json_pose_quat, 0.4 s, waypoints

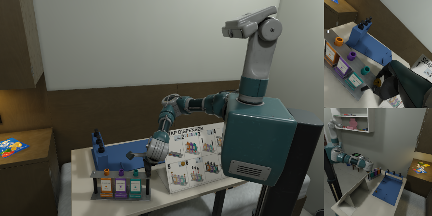R 405 -84 134, 2 -5 -100, 54 -84 5, 9, tips 14 31 124, 15 66 125, 6 45 63, -10 43 56, -22 42 51. Base. Camera 137 634 741, 27 -90 -36, -95 -30 5
{"arm": {"position": [0.405, -0.084, 0.134], "rotation": [0.026, 0.960, 0.279, 0.004], "gripper": 0.009, "thumb": [0.014, 0.031, 0.124], "index": [0.015, 0.066, 0.125], "middle": [0.006, 0.045, 0.063], "ring": [-0.010, 0.043, 0.056], "little": [-0.022, 0.042, 0.051]}, "base": [0.000, 0.000, 0.000]}

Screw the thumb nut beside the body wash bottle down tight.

{"arm": {"position": [0.406, -0.081, 0.134], "rotation": [0.026, 0.958, 0.285, 0.001], "gripper": 0.015, "thumb": [0.014, 0.027, 0.124], "index": [0.015, 0.070, 0.126], "middle": [0.006, 0.044, 0.064], "little": [-0.021, 0.042, 0.051]}}
